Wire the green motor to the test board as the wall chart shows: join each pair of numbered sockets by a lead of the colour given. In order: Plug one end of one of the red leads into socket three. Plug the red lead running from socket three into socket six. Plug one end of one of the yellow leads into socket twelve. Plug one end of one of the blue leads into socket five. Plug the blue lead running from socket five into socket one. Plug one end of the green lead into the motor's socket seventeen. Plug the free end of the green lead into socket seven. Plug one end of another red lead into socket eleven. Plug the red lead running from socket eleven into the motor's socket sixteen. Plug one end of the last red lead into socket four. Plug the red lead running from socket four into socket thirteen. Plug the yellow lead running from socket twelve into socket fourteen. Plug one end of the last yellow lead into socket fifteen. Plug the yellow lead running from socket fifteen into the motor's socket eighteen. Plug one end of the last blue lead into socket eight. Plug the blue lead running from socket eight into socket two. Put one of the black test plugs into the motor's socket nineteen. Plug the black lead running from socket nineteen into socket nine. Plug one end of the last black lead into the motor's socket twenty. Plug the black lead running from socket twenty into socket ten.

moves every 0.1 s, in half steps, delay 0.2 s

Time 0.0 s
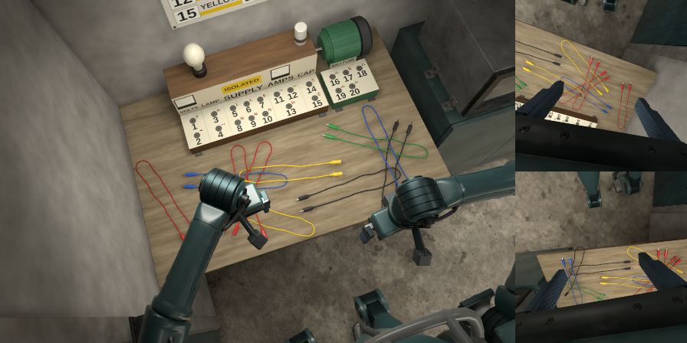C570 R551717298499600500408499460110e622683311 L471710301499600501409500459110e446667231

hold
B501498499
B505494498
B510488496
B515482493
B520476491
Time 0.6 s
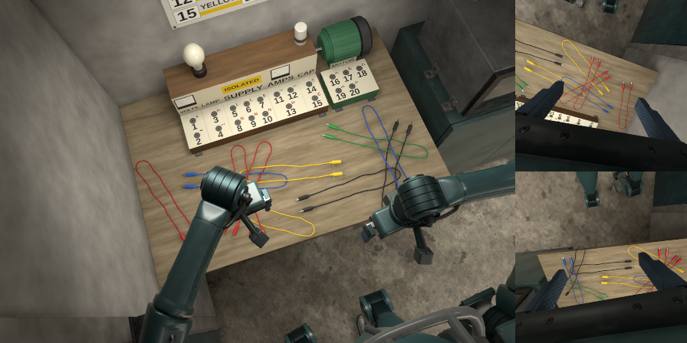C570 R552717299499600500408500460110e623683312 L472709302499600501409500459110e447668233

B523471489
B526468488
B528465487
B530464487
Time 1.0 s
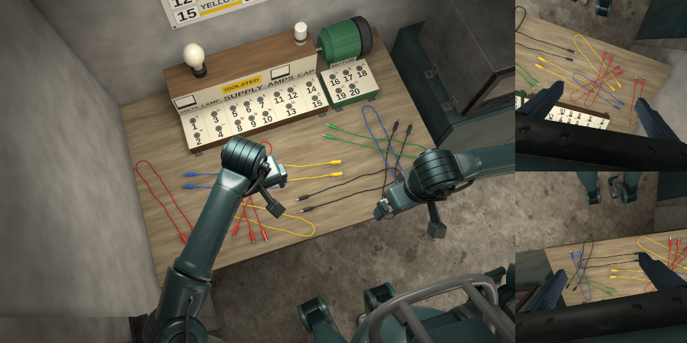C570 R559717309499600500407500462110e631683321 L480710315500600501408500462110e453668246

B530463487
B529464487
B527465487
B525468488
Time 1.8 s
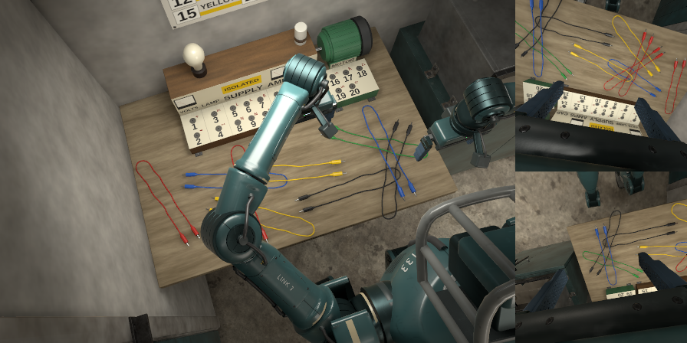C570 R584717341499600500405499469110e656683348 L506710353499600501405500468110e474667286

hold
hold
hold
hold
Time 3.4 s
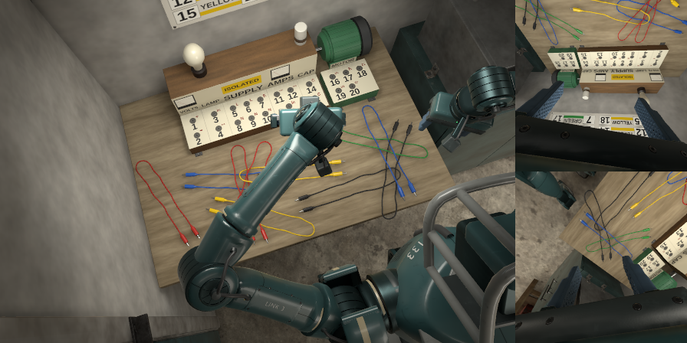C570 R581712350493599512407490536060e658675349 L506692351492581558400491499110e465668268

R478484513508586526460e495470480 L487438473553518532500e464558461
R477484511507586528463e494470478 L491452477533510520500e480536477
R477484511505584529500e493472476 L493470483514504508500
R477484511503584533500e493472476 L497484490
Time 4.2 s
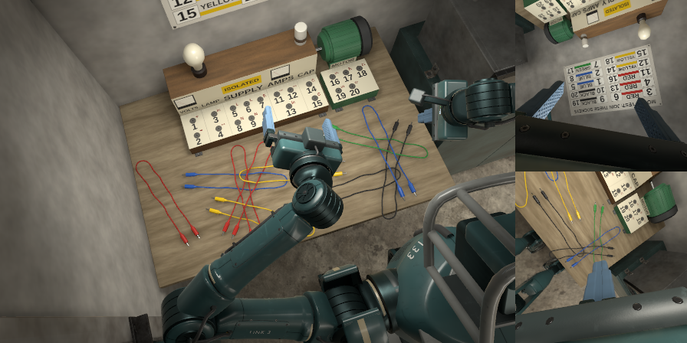C570 R571704355483592534512467594000e655663340 L503674343489542590407462506110e454682252

R477482511499576542500e493474472
R478482510497566539500e490478475
R478482510497552534500
R477484509498536524500
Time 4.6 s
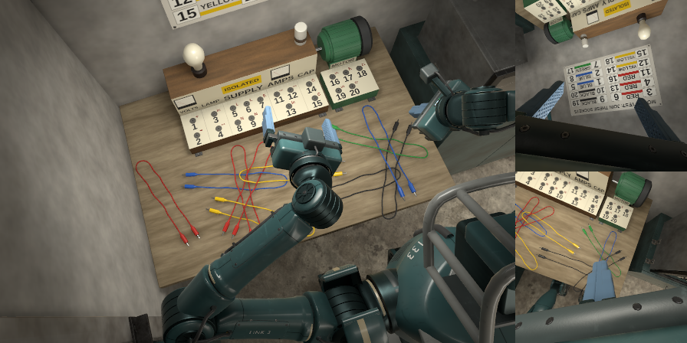C570 R566701357478587545568481571000e653657335 L503675343489542590408462506110e454682252

R481486507499522514500
R489492504
hold
R500500500
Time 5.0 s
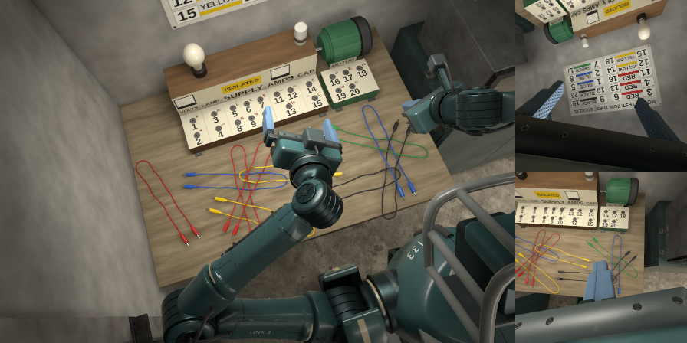C570 R562698359476584549584493553000e650654332 L502675343489542590408462506110e454682252

hold
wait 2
L494514497499498498460
L483534494497496495460
L465562488491488484460
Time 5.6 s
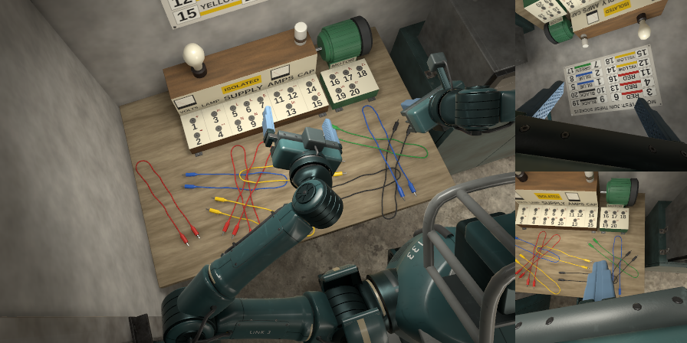C570 R562698359476584549584493553000e650654332 L502675343489542590407463506110e454682252

L453582483483476471460
L448590482475462457460
L449586483470450448460
L453580483470442448460e499502505
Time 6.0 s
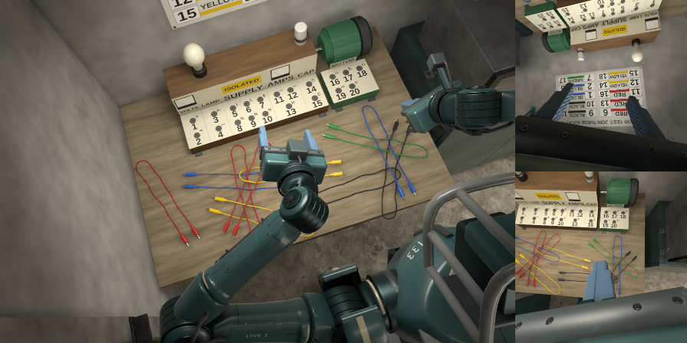C570 R561698359476584549584493553000e650654332 L495689340485552584403477496077e451689249

L454578485471436450465e501496509
L456576484471432454500e501494513
L457576481471430459500
L457576481473426465500
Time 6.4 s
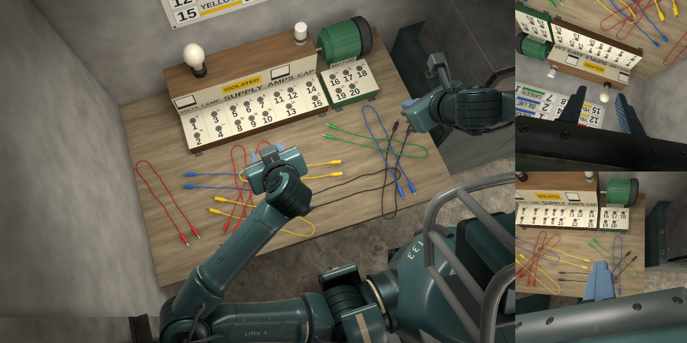C570 R562698359476584549584493553000e650654332 L485706337478574563410510457041e450691250

L458576480474424471500
L458574480475422477500
L460574479478420483500e502496524
L459574477479418487500
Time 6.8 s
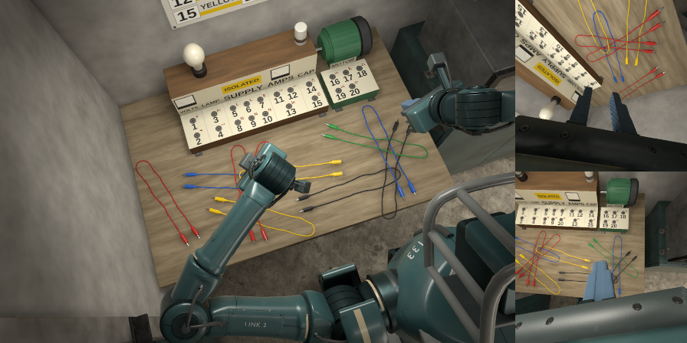C570 R562698359476584549584493553000e650654332 L476722333472590533450515415028e450692254

L461572476477418492500
L464572477477418500500
L465572479478418506500
L465570479479418512500e507500544
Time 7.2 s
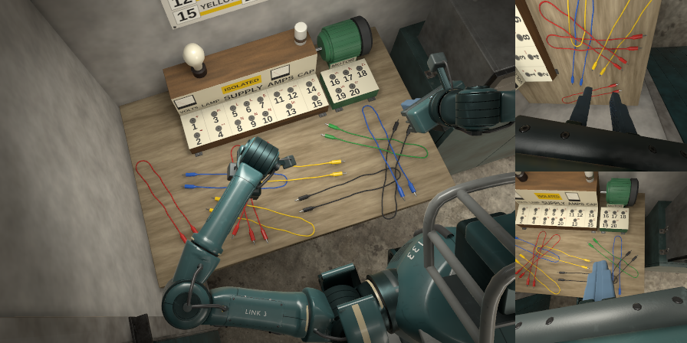C570 R562698359476584549584493553000e650654332 L467738328471596500508502400028e451692260

L467570480478420518500
L468572481477422525500
L471578482478426529500
L472592484480434530500
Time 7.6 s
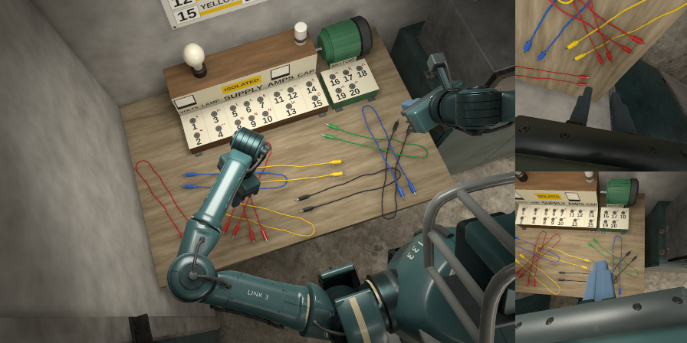C570 R562697359476584549584493553000e650654332 L460753323472590467562491422028e452692270

L473602486484446528500
L480602489490466519500e511538547
L487594494496484509500
L494568497499496503500
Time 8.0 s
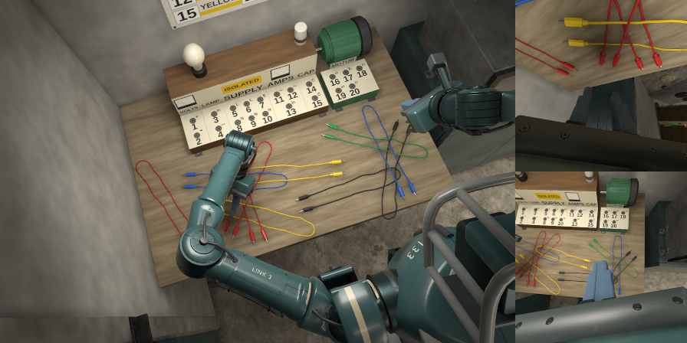C570 R562698359476584549584493553000e650654332 L454773320475578442591498459028e454699283

L497542499e499526505
L500518500e496516498
hold
hold
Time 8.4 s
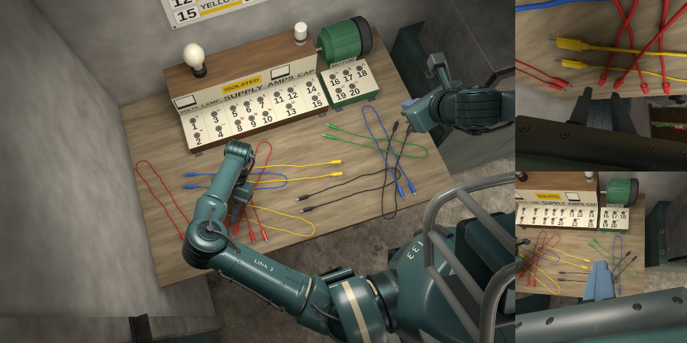C570 R561697359476584549584493553000e650654332 L453785319476576440593500462028e455706288

hold
L497514495500502500496
L491528489
L492534486e495522496
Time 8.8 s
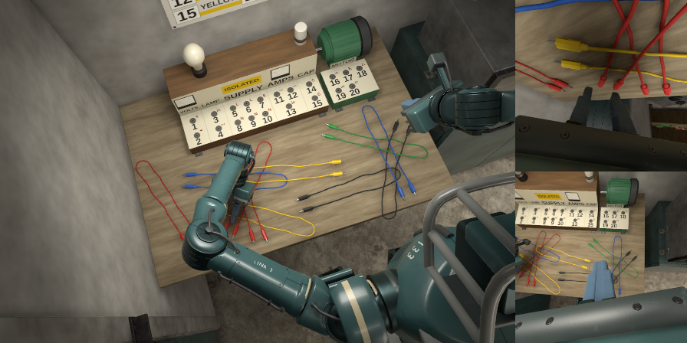C570 R562698359476584549584493553000e650654332 L453785319476577441592500462028e455707288

L492528491e494526494
L497522495e495522491
L499516498
L500512500
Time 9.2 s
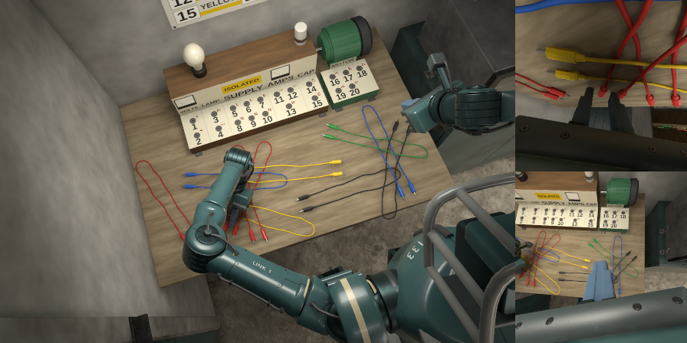C570 R562698359476584549584493553000e650654332 L451792317475577441592500461024e454710287

L500510500
hold
hold
hold
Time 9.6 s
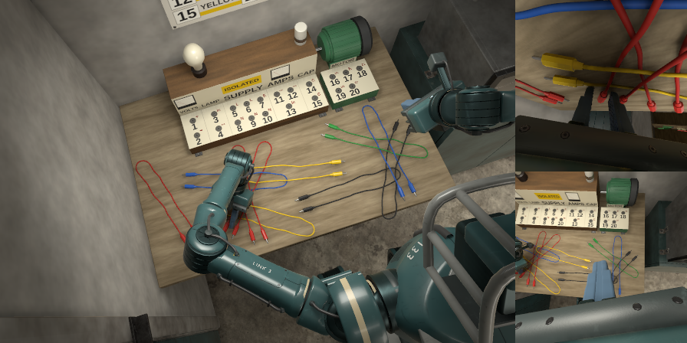C570 R562697359476584549584493553000e650655332 L451794317475577441592500461024e454713287

L498502492
L497500488499500498476
L497502488
L499506494
hold
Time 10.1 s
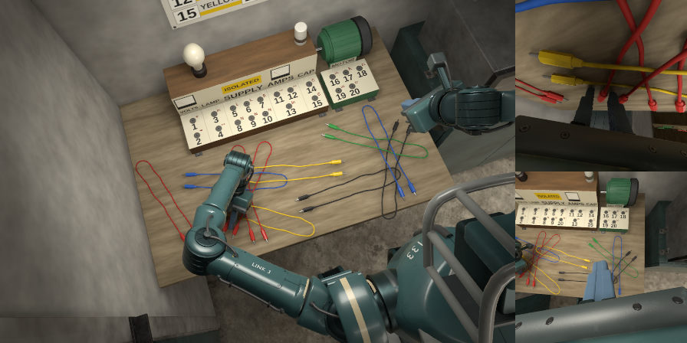C570 R562698359476584549584493553000e650655332 L451794316475577441592500461017e454712286

hold
hold
hold
hold
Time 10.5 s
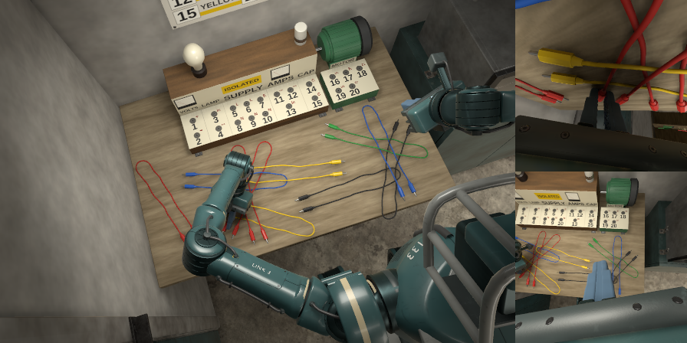C570 R562698359476584549584493553000e650655332 L451794316475576441592500461011e453712286

L502488503
L504466511500500500500
L502432527505500501500
L503408542512498505500
L501402562531494510500
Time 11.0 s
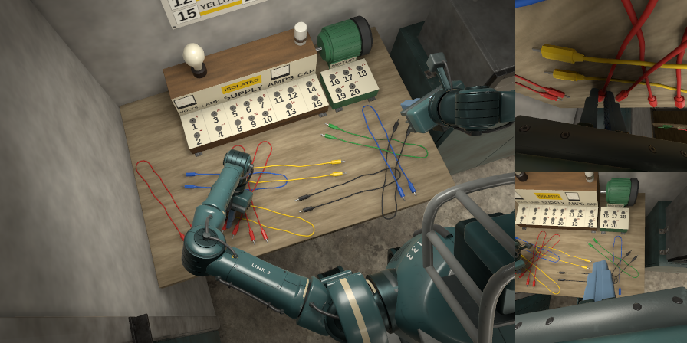C570 R561698359476584549584493553000e650655332 L451791316475576441592500461011e453711285

L497412578549490513500
L493430592564486514500e495460471
L492448602570482513500
L492460606575480510500
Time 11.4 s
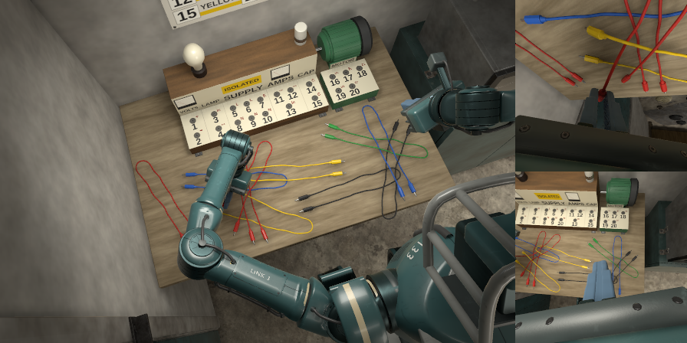C570 R562698359476584549584493553000e650655332 L451772329472586457593514466011e453703282

L493468608578480503500
L492472606581480497500
L491476604581480492500
L488480606581480488500
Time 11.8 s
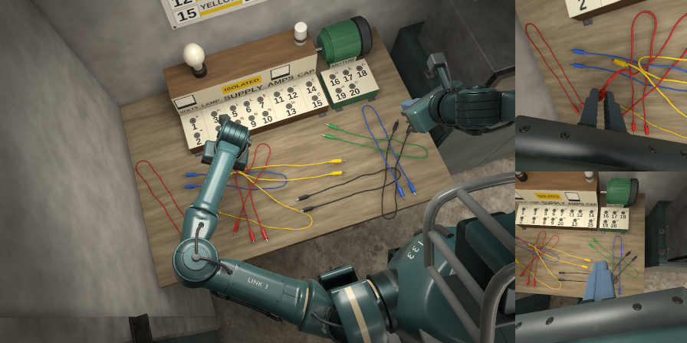C570 R562698359476584549584493553000e650654332 L450762350468595502594532492011e452700277

L485484606580482482500
L481490611575486477500e495526496
L478498617566490478500e503528526
L479518623542496485500e518528566
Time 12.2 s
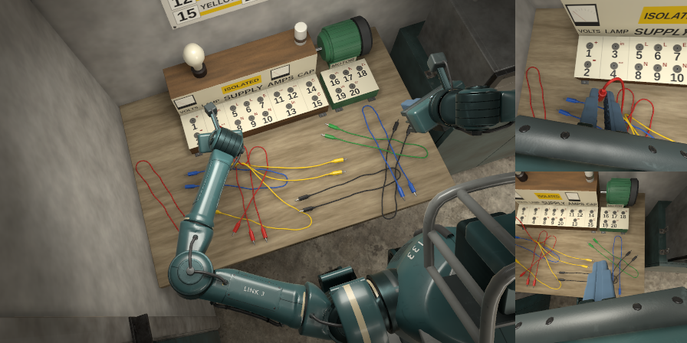C570 R562698359476584549584493553000e650654332 L447758372472582549596520522011e449705272

L483540618521498492500e533524597
L489562589e535528588
L493574552503500501500
L497564523
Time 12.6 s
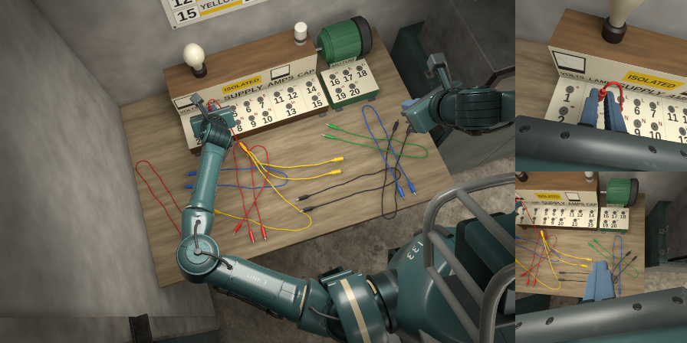C570 R561698359476584549584493553000e650654332 L442760397478565572596500529011e453710284

L498544508
L501524502
hold
hold
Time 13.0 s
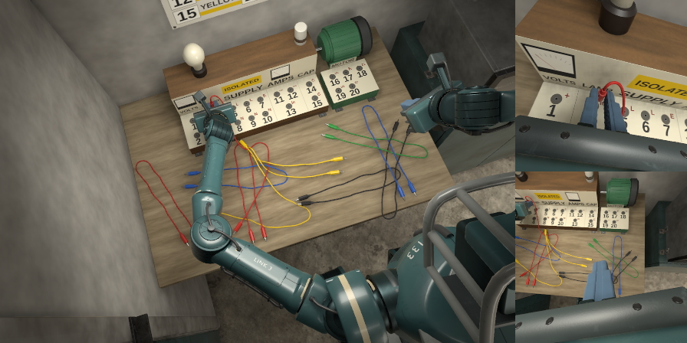C570 R561698359476584549584493553000e650654332 L442772404478564573596500529011e457716292

L499502498
hold
hold
L496504493
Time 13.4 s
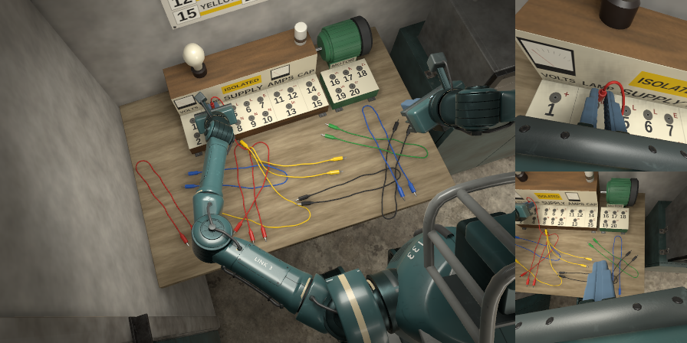C570 R562698359476584549584493553000e650654332 L442774404477564573596500529011e457716292

L493508488
L495512491
L498516497
L500518500
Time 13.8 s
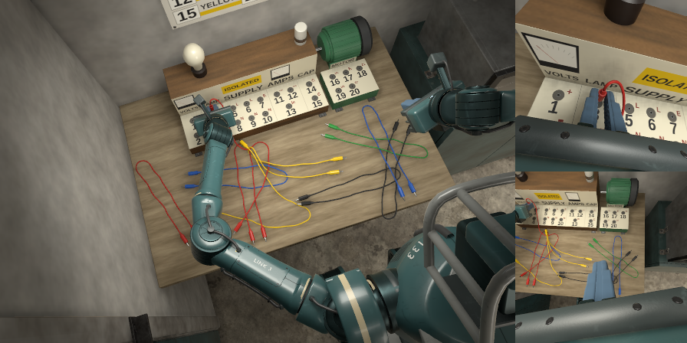C570 R562698359476584549584493553000e650654332 L441775403477564573596500529011e456717291

L500520500
L500514500
hold
hold
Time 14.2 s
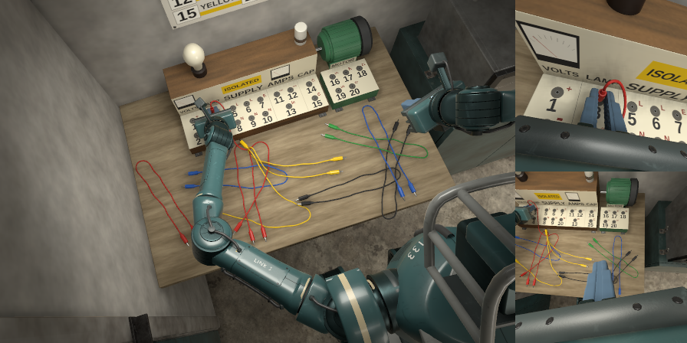C570 R562698359476584549584493553000e650654332 L441778403478564574596500529011e456718291

L496518498496500500500
L495526496493498500500
L495534496493498500500
L496538493493498500500
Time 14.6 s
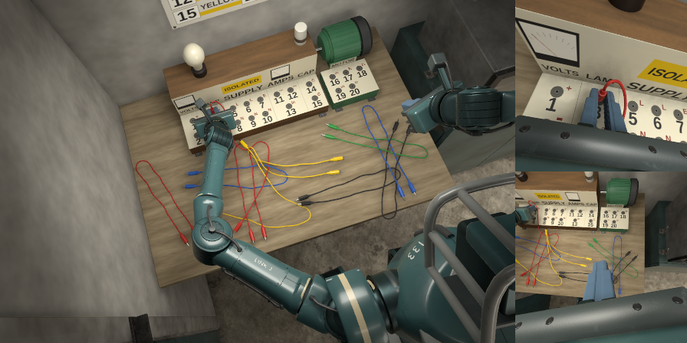C570 R562698358476584549584493553000e650654332 L441779403478564573596500529011e456719292

L495538491498498501500
L495530491
L493530492489498497500e507492512
L494530494479498496500
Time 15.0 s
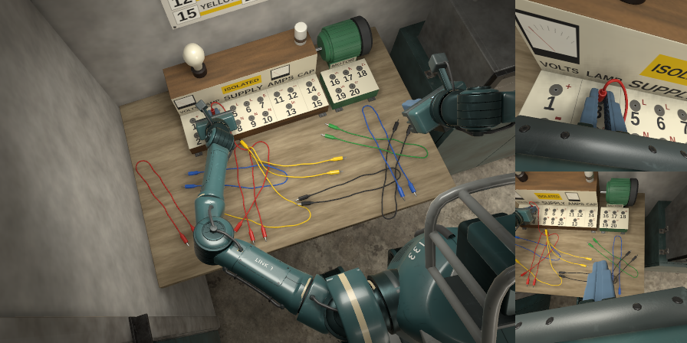C570 R562697358476584549584493553000e650654332 L441780403477563574596500530011e457720292

L494530494485498497500
L496526493496500500500
L497512495503500501500
L499498498503500501500
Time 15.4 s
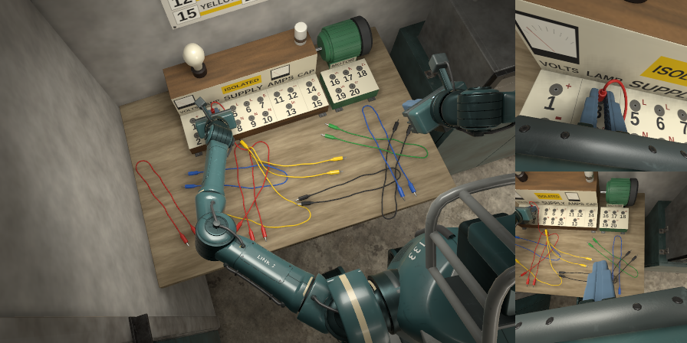C570 R562697358476584549584493553000e650654332 L441780403478566571595500530011e458718294

L500496500503500501500
hold
hold
hold
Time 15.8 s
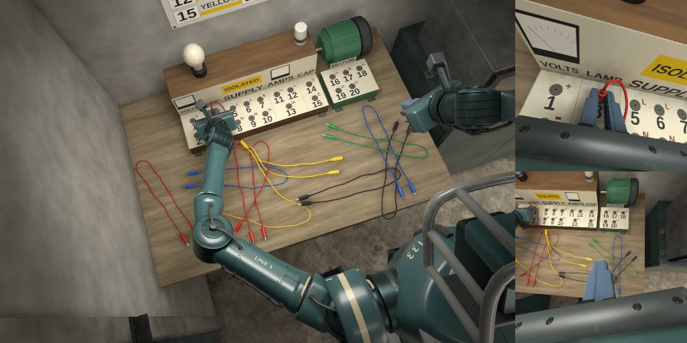C570 R561698359476584549584493553000e650654332 L441780403478564573596500529011e457718292

R500500500
hold
L500496500500500500510
L500498500500500500506
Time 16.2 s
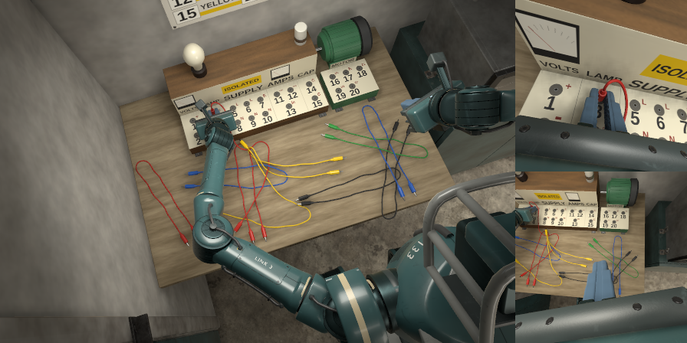C570 R561697359476584549584493553000e650654332 L441780403478564573596500529011e457718292

L502504499500500500508
L502508499
L502504499
L503492489
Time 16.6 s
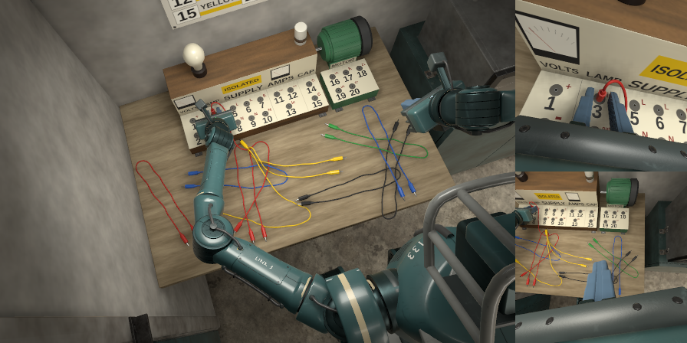C570 R562697359476584549584493553000e650654332 L441780403478564573596500529023e457718292

L507478475
L512452454497500499500
L518430436495500499504e471454434
L523414420489500497500
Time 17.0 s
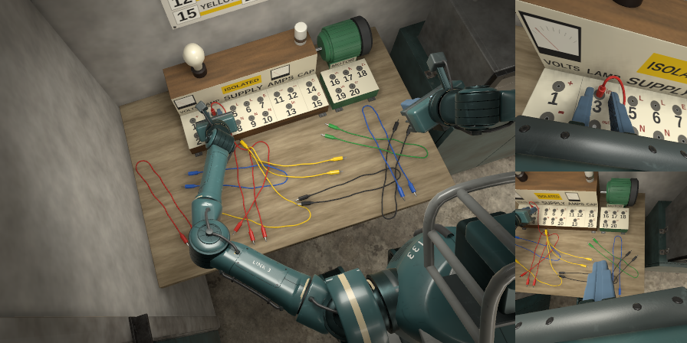C570 R561698359476584549584493553000e650654332 L442777399478564573596500529024e455717290

L526416409480502498500
L528442396467506507500
L527472387455510519500
L525500388442518527500
